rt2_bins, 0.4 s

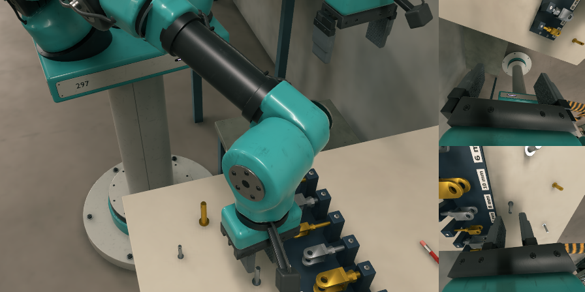R 818 -41 907, 1 0 -100, 0 -100 0, 28. L 634 211 1083, 0 0 -100, 0 -100 0, 94. Camera 1130 -248 1497, -64 30 -71, 42 91 0

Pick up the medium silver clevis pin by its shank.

0 128 129 117 128 128 128 178 128 128 128 128 128 128 0
